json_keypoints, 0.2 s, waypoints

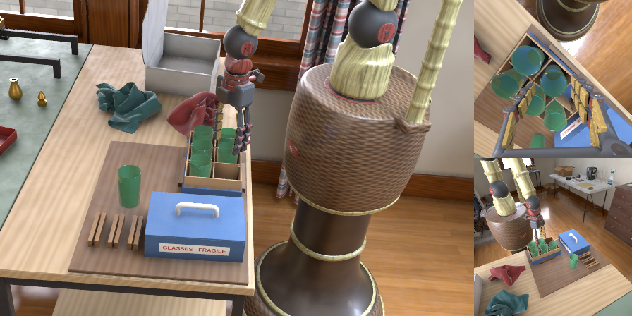R 418 31 896, 0 0 -100, -41 91 0, 71. Camera 928 1211 1729, -34 -75 -57, -93 35 11
{"arm": {"points": [417.5, 30.7, 1016.2, 436.7, -10.5, 896.2, 399.3, 72.3, 896.2]}}

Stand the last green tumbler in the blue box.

{"arm": {"points": [438.7, 34.0, 1051.1, 457.9, -7.2, 931.1, 420.5, 75.6, 931.1]}}
